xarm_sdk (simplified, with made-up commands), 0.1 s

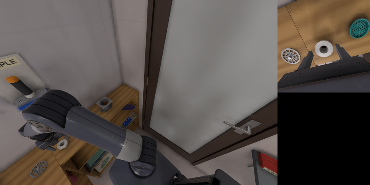R 494 308 49, 0 0 -100, 14 -99 0, 73. Base. Camera -1 97 700, 50 -51 -70, -71 -70 0
arm.set_servo_cartesian([493.9, 308.2, 49.3, 179.9, -0.2, 8.0])
arm.set_gripper_position(562)
base.move(0.0, 0.0, 0.0)

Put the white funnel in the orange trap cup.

arm.set_servo_cartesian([494.6, 307.6, 43.4, 179.9, -0.3, 8.0])
base.move(-0.1, 0.1, 0.0)
